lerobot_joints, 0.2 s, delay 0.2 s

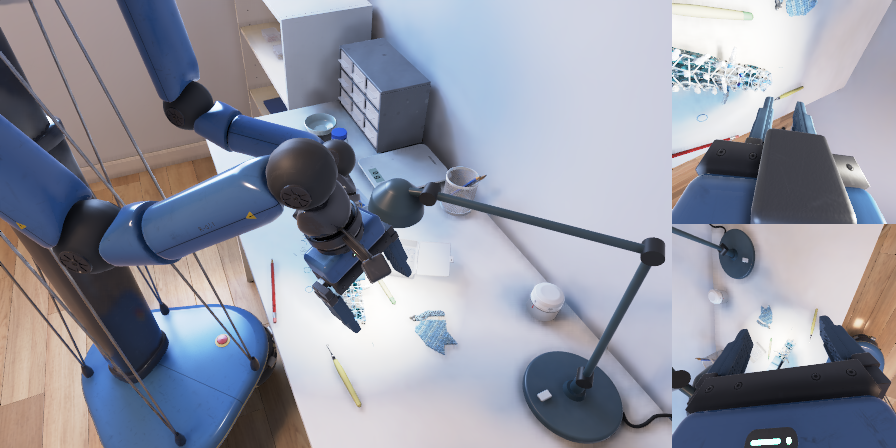R joints -16 25 97 2 -99 -139, 624 -57 1071, 38 14 -92, -36 -89 -28, 94. L joints 2 1 87 37 -66 30, 531 112 872, 41 -53 -74, 50 -55 67, 30. Torso joints 785. Camera 727 -425 1591, -28 64 -71, 92 40 0
{"right_j1.pos": -15.6, "right_j2.pos": 25.4, "right_j3.pos": 96.8, "right_j4.pos": 1.7, "right_j5.pos": -98.7, "right_j6.pos": -139.3, "right_grip.pos": 100, "left_j1.pos": 2.4, "left_j2.pos": 1.2, "left_j3.pos": 86.6, "left_j4.pos": 37.2, "left_j5.pos": -65.8, "left_j6.pos": 29.8, "left_grip.pos": 32, "t1.pos": 785.0}

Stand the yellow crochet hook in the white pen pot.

{"right_j1.pos": -15.5, "right_j2.pos": 25.4, "right_j3.pos": 96.8, "right_j4.pos": 1.8, "right_j5.pos": -98.6, "right_j6.pos": -139.3, "right_grip.pos": 100, "left_j1.pos": -6.3, "left_j2.pos": 1.2, "left_j3.pos": 80.2, "left_j4.pos": 37.2, "left_j5.pos": -51.3, "left_j6.pos": 70.8, "left_grip.pos": 32, "t1.pos": 785.0}
